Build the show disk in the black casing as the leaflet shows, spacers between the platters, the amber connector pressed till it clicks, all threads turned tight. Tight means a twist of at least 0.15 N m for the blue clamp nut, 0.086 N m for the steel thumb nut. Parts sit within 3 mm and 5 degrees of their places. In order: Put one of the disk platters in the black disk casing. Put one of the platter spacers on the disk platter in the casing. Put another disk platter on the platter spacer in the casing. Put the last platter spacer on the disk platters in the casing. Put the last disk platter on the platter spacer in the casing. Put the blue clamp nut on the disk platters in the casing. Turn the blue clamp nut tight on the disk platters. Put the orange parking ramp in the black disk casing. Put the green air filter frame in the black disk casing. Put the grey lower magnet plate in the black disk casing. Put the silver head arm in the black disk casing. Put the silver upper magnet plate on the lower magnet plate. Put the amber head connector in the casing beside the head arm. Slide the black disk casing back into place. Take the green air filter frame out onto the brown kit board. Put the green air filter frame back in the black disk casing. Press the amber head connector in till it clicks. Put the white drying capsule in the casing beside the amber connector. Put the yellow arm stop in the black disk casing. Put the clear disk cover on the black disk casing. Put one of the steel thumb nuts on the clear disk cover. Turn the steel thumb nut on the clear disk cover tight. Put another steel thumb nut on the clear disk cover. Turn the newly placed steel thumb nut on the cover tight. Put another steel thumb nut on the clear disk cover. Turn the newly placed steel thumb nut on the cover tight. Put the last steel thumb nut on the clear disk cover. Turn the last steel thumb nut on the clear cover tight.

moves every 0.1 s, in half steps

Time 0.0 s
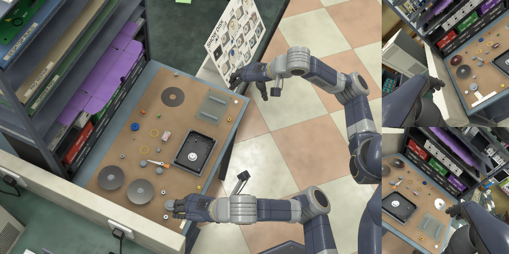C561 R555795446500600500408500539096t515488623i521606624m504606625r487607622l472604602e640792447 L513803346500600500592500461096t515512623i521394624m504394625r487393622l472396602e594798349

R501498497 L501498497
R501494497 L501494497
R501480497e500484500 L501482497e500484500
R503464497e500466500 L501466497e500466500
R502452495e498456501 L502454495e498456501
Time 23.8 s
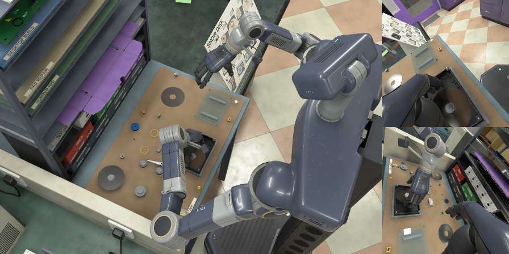C561 R530810468500600500409500458096t515488623i521606624m504606625r487607622l472604602e615802498 L512854418504598478453483413096t515510624i521395624m503389625r487395622l473398604e494796330

L501464497m500506500
L501474497i500501501
L501486497
L502496499
hold
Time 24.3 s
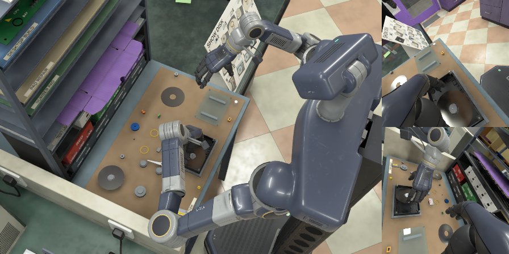C561 R531810468500600500409500458096t515488623i521606624m504606625r487607622l472604602e615802498 L512847417504598478453482413096t515510624i521396625m504395625r487395622l473398604e493794330

hold
Lt505497501i500497499
Lt532479501i501489495m500492499r500497499l499498499
Lt556449489i503474486m501479495r499486496l497496498
Lt554422469i505467478m501464487r497474488l493489493
Lt519413454i505471477m501466484r496468481l490483486
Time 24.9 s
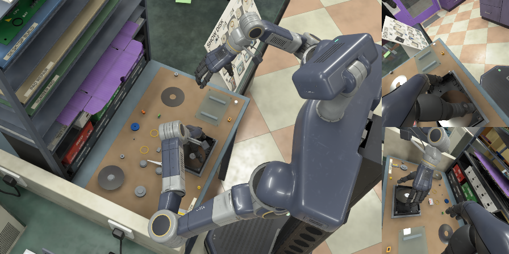C561 R531810468500600500409500458096t515488623i521606624m504606625r487607622l472604602e615802498 L512848418504597478453482413077t571465614i523373613m504373620r486381617l469394601e493794330

Lt486432460i503483483m500475483l491483483
Lt477462477i501493492r498489491
Lt490488493i499500500m500496496l497493492
Lt495505505i494520516m499522515r500506505l498496495
Lt494520512i491552527m499569520r502544519l501520514
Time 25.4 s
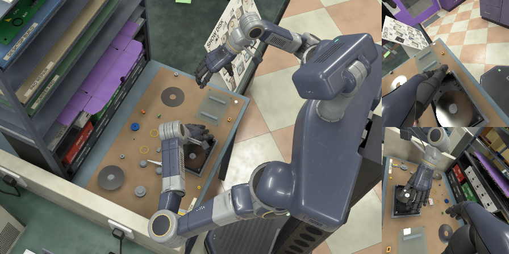C561 R531810468500600500409500458096t515488623i521606624m504606625r487607622l472604602e615802498 L512848418504598478453482413028t560399576i525361603m504349605r483359602l461378586e493794330

Lt484533512i492579520m501599488r505588501l510562515
Lt472543502i497564507m503581458r506588464l516581486
Lt472538495i500537498m503539455r505554446l513559461
Lt480525493i501513497m501509477l509523461
Li500505499m500502493l504503481
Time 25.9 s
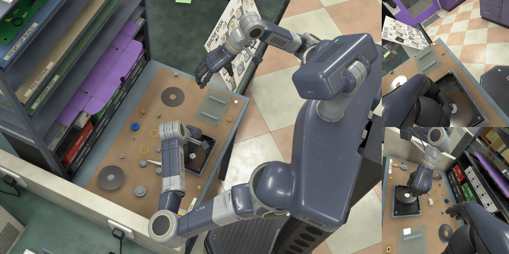C561 R531810468500600500409500458096t515488623i521606624m504606625r487607622l472604602e615802498 L512848418504598478453482413000t527450583i517446626m506456579r490460570l476461566e493794330

Lt495505498i500505499m500500495
L502500495503492501500t497503499i500504499
L503502488508476503500i501504499l500500499e512506464
L502506481512458508500e527516439
L503508474516444510500i500501500
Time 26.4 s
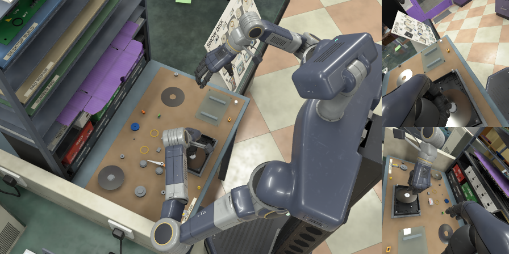C561 R530810468500600500409500458096t515488623i521606624m504606625r487607622l472604602e615802497 L512848416504599484470486406000t521456580i517452625m506456574r490460567l478462560e496796323

L505508473518440511500
L504510476518442511500
L504518485515456509500
L503528492509474505500
L500530496503488503500
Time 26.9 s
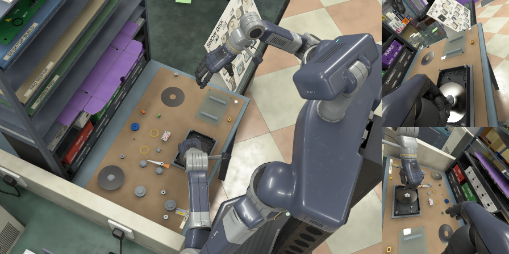C561 R531809468500600500409500458096t515488623i521606624m504606625r487607622l472604602e615802497 L512853411500600500515499401000t521456580i517452624m506456574r490460567l478462560e513807308

L499528498
L501522497
L503514497500500500500
L501506497
L501502502
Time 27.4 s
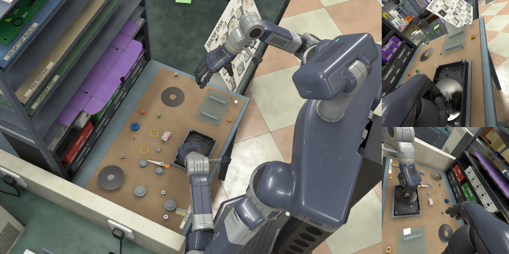C561 R531810468500600500409500458096t515488623i521606624m504606625r487607622l472604602e615802497 L512858411500600500516500401000t521456580i517453624m506456574r490460567l478462560e516809307

L499504503
hold
L502496499
L502488499i500498501
L502478499
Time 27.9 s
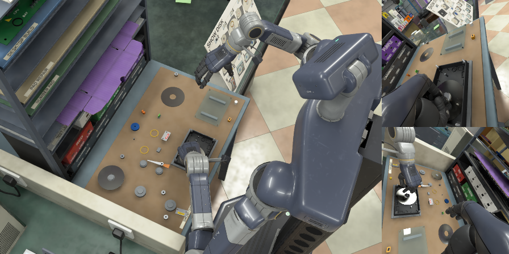C561 R530810468500600500409500458096t515488623i521606624m504606625r487607622l472604602e615802497 L512858412500600500516500401000t521456580i517453624m506456574r490460567l478462560e515809308

L502470499
L502468499
L502470499i500501500
L501478497
hold
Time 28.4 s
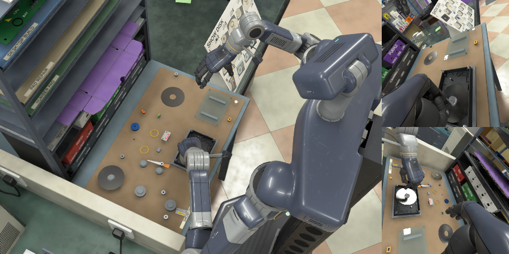C561 R531810468500600500409500458096t515488623i521606624m504606625r487607622l472604602e615802497 L512850412500600500516500401000t521456580i517452624m506456574r490460567l478462560e513808308

hold
hold
L502500499e483486501
Le462464500
Le452448500
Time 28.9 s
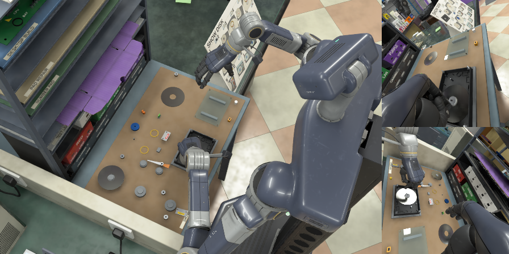C561 R531810468500600500409500458096t515488623i521606624m504606625r487607622l472604602e615802497 L512850412500600500516500401000t521456580i518453624m506456574r490460567l478462560e509804308

Le451442503
Le453440508
Le455438512
Le464448512
hold
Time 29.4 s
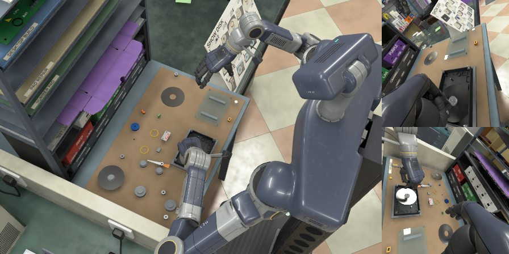C561 R531810468500600500409500458096t515488623i521606624m504606625r487607622l472604602e615802497 L512850412500600500516500401000t521456580i518453624m506456574r490460567l478462560e497788310

hold
hold
Li500498501
Lt499499509i498487503
Lt497512533i497467505
Lt495538543i497455502
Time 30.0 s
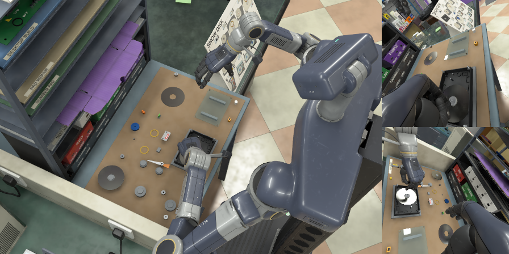C561 R531810468500600500409500458096t515488623i521606624m504606625r487607622l472604602e615802497 L512850412500600500516500401000t521455585i517446626m506456574r490460567l478462560e497788310

Lt495555531i499455496l501499500
hold
hold
Lt500508498
hold
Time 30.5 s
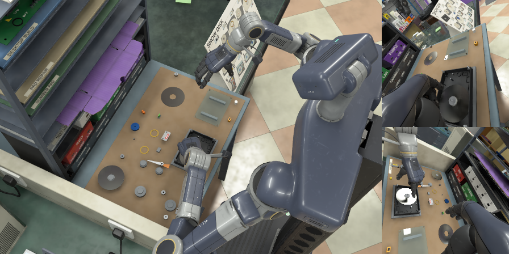C561 R531810468500600500409500458096t515488623i521606624m504606625r487607622l472604602e615802497 L512850412500600500516500401069t515511623i515397625m506456574r490460567l478461560e497788310

hold
L490500507t500488502i500507501
L479500516t500484500i500512501
L477500522500502500500t499483496i500511500e481484522
L473498523t499488490e480480524
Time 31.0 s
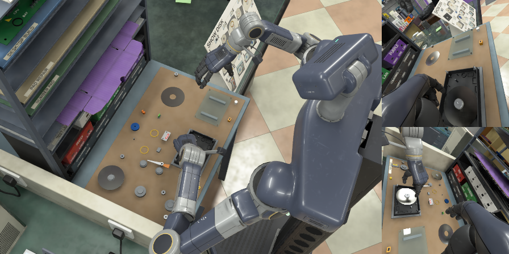C561 R530810468500600500409500458096t515488623i521606624m504606625r487607622l472604602e615802497 L508850416500600500515500401046t515494622i515410626m506456574r490460567l478461560e495786314

L464500528500502500500t500488484i500507489
L459500535501504502500t501490487i501511482
L455500536t501495492i501510484
L454500539500502500500t500500499i501504494
L452500540500504500500t501496499i500501500m500500498r500500498l501500498
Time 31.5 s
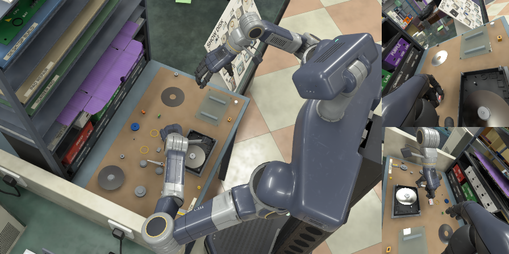C561 R531810468500600500409500458096t515488623i521606624m504606625r487607622l472604602e615802497 L497851425500600499513499401029t516484607i516422609m506456574r490460567l478461560e489781323

L452500540t500498499i500502499m500501500r500500499l501500500e484482541
L453500537503502501500t500499500i500501499m500500499l501500500e487486539
L453500537503504501500t500499500i501502498m500500498r500500498l500500499
L455500536500504500500t500500499i500501499m500500501r500500501l500500501
L459502535t500500499r500500501l500500501
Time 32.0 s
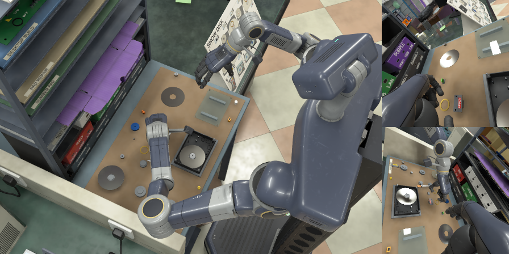C561 R531810468500600500409500458096t515488623i521606624m504606625r487607622l472604602e615802497 L482851437500600500510500400025t516481606i516425608m506457573r490460565l479461559e486779335

L465506529500502500500m500500502l500500501
L471512522
L477516517501502502500
L483516515
L491518509e503508516
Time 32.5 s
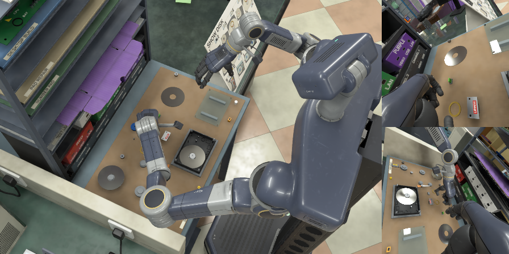C561 R531810468500600500409500458096t515488623i521606624m504606625r487607622l472604602e615802497 L475855443500600499508499400026t516482606i516425607m506457574r490460566l478461560e487782342

L496520502e503508512
L499520498
L501520497
L502512499
hold
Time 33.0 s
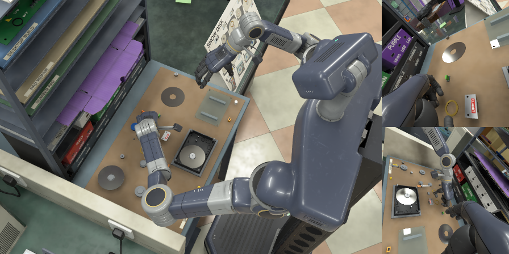C561 R531810468500600500409500458096t515488623i521606624m504606625r487607622l472604602e615802497 L474860443500600500508500400026t516482606i516425607m506457574r490460566l478461560e488785344

L501498497
hold
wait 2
L502512499
L502526499
L501526497
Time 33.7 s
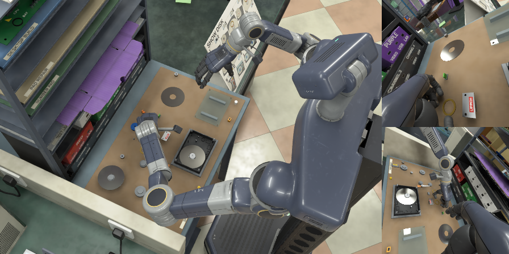C561 R531810468500600500409500458096t515488623i521606624m504606625r487607622l472604602e615802497 L474863443500600499508499400026t516482606i516425607m506457574r490460566l478461560e489787345

L501520497
L501510497
L503504497
Lt501500500i500499501
Lt500497500i500503501
Lt500496500i500504501
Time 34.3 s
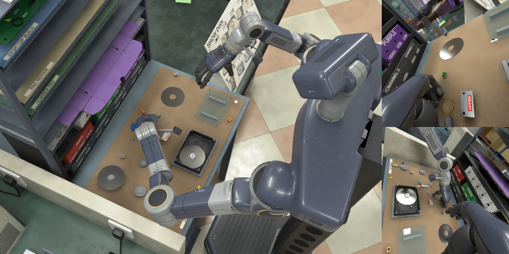C561 R531810468500600500409500458096t515488623i521606624m504606625r487607622l472604602e615802497 L474865443500600500508500400025t516481606i516425607m506457574r490460566l478461560e489788345

Lt500496500
Lt501497500i501505500
hold
Li500505500
Lt500497500i500504501
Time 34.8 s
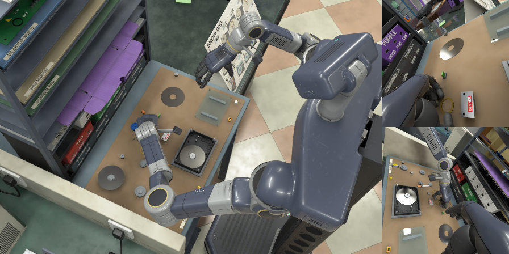C561 R531810468500600500409500458096t515488623i521606624m504606625r487607622l472604602e615802497 L474865444500600500508500400018t517477606i517431607m506457574r490460566l478461560e489788345

Li500504501
Lt500497500i500504501
Lt501497500i501505500
Lt500501500i500501500
Lt500498499i500503499m500500498r500500498l500500498
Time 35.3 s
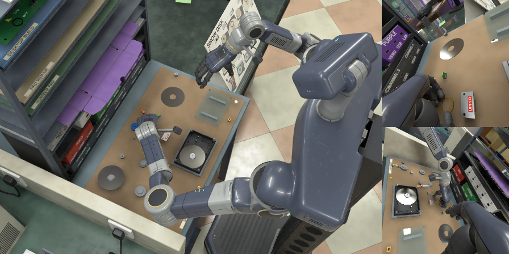C561 R531810468500600500409500458096t515488623i521606624m504606625r487607622l472604602e615802497 L474865444500600500508500400015t517475607i517432607m506457574r490460566l478461560e489788345

Lm500500497r500500497l501500497
Lt500496499i500504499m500500497
Lm500500497r500500497l501499497
Lm500500497r500500497
Lm500500497l500500498
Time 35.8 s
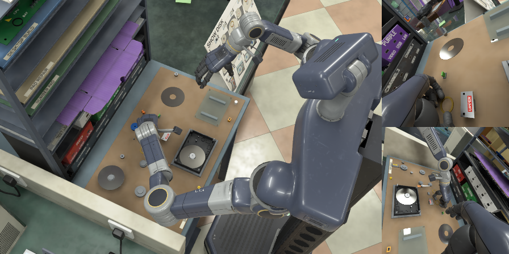C561 R531810468500600500409500458096t515488623i521606624m504606625r487607622l472604602e615802497 L474865444500600500508500400015t517475606i517432607m506457569r490460561l479460555e489788345

L502502495m500500497r500500497l500500498
L502496495
L502486495m500500497r500499498l500499498
L503470497e491480495
L506456495t500498499i500503499m500499498e489472490
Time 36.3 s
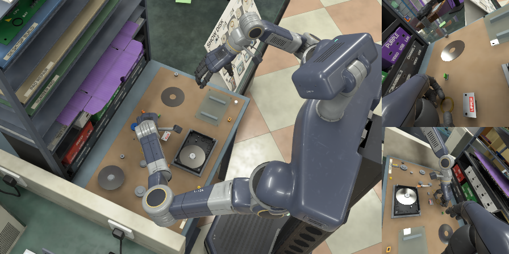C561 R530810468500600500409500458096t515488623i521606624m504606625r487607622l472604602e615802497 L474861443500600500508500400015t517475607i517432608m506456565r490459559l478459553e488786344

L530456479502496499500m500499501r500499500l500500501e488468470
L557464461500490500500m500500502r500499501
L577480442500486500500
L589494435500484500500l501500501
L595500434499484498500m500500501
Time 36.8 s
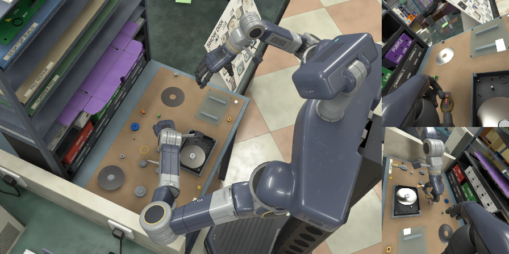C561 R531810468500600500409500458096t515488623i521606624m504606625r487607622l472604602e615802497 L490855432499600500518500402015t517475607i517432608m506456567r490458560l478459554e488781331

L593502435499484498500t500497499
L582502444500484500500i501504499m500500499r500500499l500500499
L566506456500488500500t500496499i501505499
L542516472498492501500m500499498r500499498e522528481
L522524485t500496498m500499498l500500499
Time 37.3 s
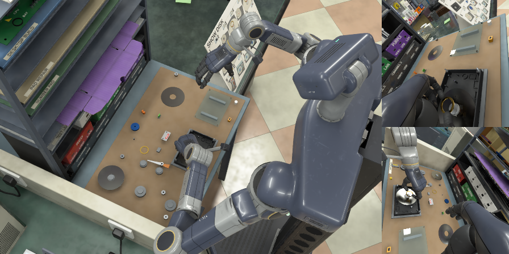C561 R531809468500600500409500458096t515488623i521606624m504606625r487607622l472604602e615802497 L510857418499600500530501405015t517475607i517433608m506456566r490458558l479459553e497794318

L510518493i500504498
L503506497499500498500t500498499i500503499m500501500
Lm500501502r500501501l500500501
Lr500501502
Lm500500502l501500502
L499504498504500500500
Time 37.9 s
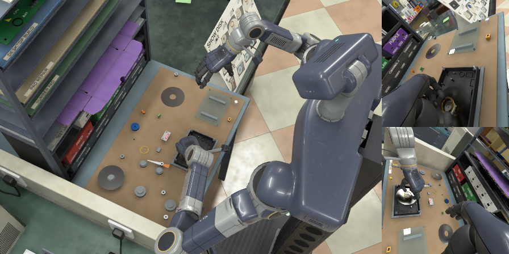C561 R531810468500600500409500458096t515488623i521606624m504606625r487607622l472604602e615802497 L510859418500600500530500405015t517474607i517432608m506456567r490458559l478459554e498795317

L498510496507500501500
L500508496
hold
L501502497
L501504497
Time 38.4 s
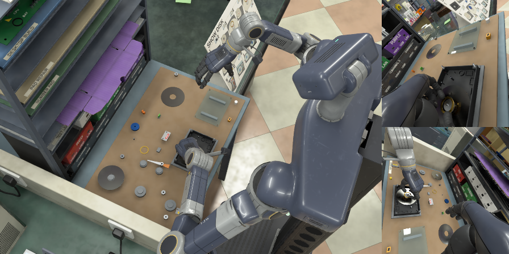C561 R531810468500600500409500458096t515488623i521606624m504606625r487607622l472604602e615802497 L510860418500600503530503405015t517474607i517432608m506456567r490458560l479459555e500796315

L502504499
L502502499
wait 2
Lt500499499i500502499
Lt499500500i500501500
Lt500502500i500498500
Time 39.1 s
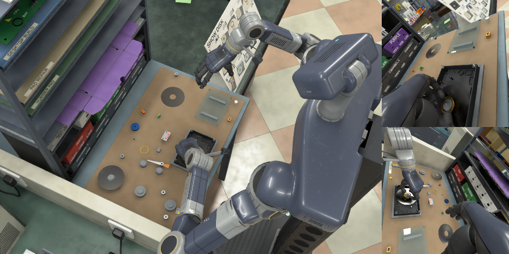C561 R531810468500600500409500458096t515488623i521606624m504606625r487607622l472604602e615802497 L510861418500600503530503405015t517475607i517432608m506456567r490458560l479459555e500797315

Lt500503501i500497500
Lt500504500i499495500m500500501r500500501
Lm500500503r500501503l500501502
Lt500501499i500498499m500500505r500501504l500502503
Li500500499m500500505r500502503l500501504
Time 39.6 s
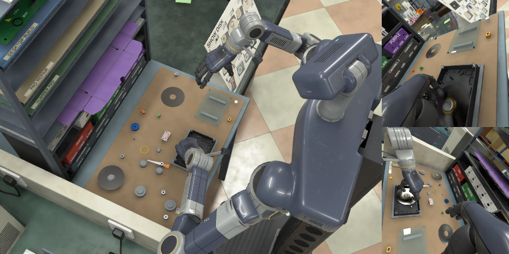C561 R531810468500600500409500458096t515488623i521606624m504606625r487607622l472604602e615802497 L510861418500600503530503405022t517479607i516427608m506456570r491459563l479460556e500797315

L501496497r500500502l500500502
L501488497m500500502r500500502l500500502
L502476499
L502466499
L502462499
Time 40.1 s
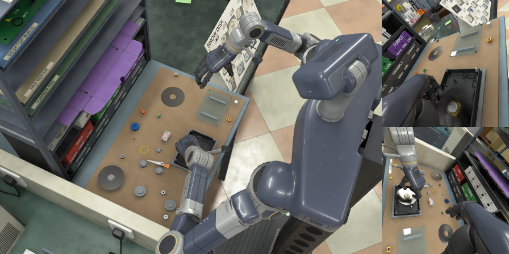C561 R531810468500600500409500458096t515488623i521606624m504606625r487607622l472604602e615802497 L510855418500600503530503405021t517478606i517428608m506456574r491460565l479461560e499795315

L502462499
L502470499
hold
hold
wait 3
Lt500502504i500497506m500500504r500500502
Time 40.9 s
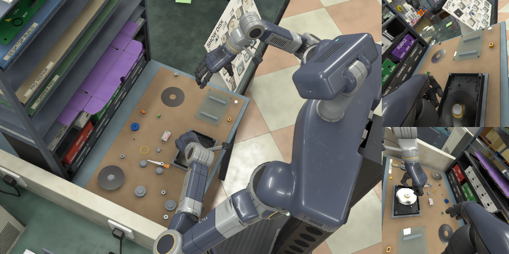C561 R531810468500600500409500458096t515488623i521606624m504606625r487607622l472604602e615802497 L510851418500600503530503405021t517478606i517428608m506456574r491460565l479461560e497792315

Lt501510514i500486515m499497521r499501514l501501504
Lt502522517i501474516m498475542r498490539l501499526
Lt498529512i503472509m498452544r496456553l497476546
Lt499522504i505483502m499443528r498439541l492442539
Lt498512500m500466511r499449517l491440518
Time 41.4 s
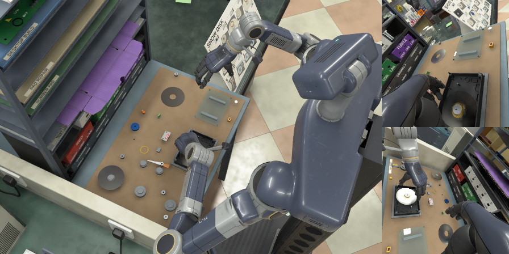C561 R531810468500600500409500458096t515488623i521606624m504606625r487607622l472604602e615802497 L510851418500600503530503405087t516507624i519396624m504414625r487424622l475439606e497792315

Lt499505499i502498500m500482501r501474501l496462499
Lm500492499r500487498l500486495
Lm500494499l501493496
L496494495
L481486491
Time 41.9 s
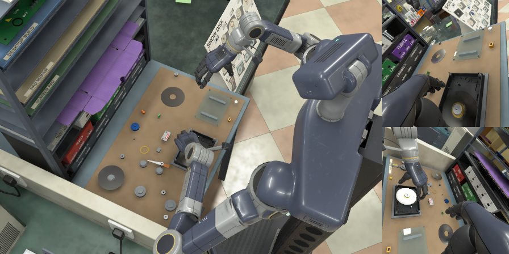C561 R531810468500600500409500458096t515488623i521606624m504606625r487607622l472604602e615802497 L510850417500600503530503405096t515512623i521396625m504394625r487393622l472399604e497792315

L458484486500502500500
L427490476500504500500e479432479
L404496469500506500500e477416480
L395498467500506500500e481416487
L392498466499506498500e483420497
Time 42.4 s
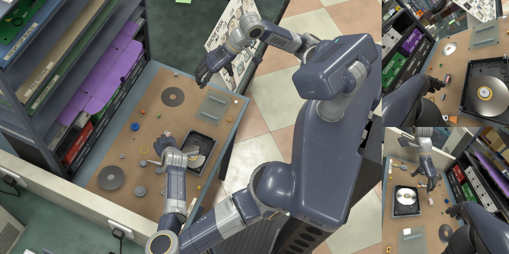C561 R531810468500600500409500458096t515488623i521606624m504606625r487607622l472604602e615802497 L492848412500600502527502404096t515512623i521396625m504394625r487393622l472398604e492774310

L391498464498504501500e489442501
L390496467498504501500e500486496
L392498466500506500500e506524495
L395498467500506500500
L396500466500506500500
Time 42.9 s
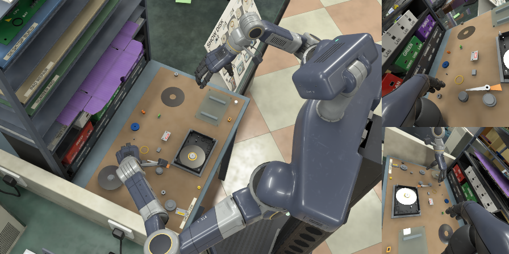C561 R531810468500600500409500458096t515488623i521606624m504606625r487607622l472604602e615802497 L461848403500600501522501403096t515512623i521396625m504394625r487393622l472398604e492771309

L405502471500506500500
L423508476498504501500
L446518483498504501500
L473528490e496518524
L494528496
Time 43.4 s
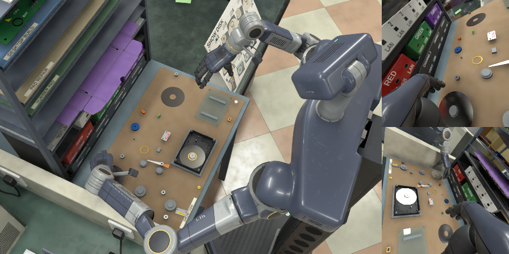C561 R530810468500600500409500458096t515488623i521606624m504606625r487607622l472604602e615802497 L439851396501600500518500402096t515512623i521396625m504394625r487393622l472398604e491780316

L502514499
L502504499
hold
hold
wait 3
L504496500
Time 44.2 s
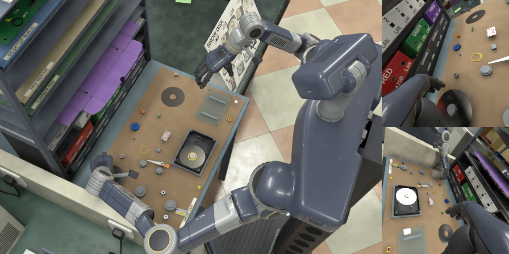C561 R530810468500600500409500458096t515488623i521606624m504606625r487607622l472604602e615802497 L439854396500600500518500402096t515512623i521396625m504394625r487393622l472398604e491781316

hold
L502498499
hold
L502500499
L502510499
L502524499
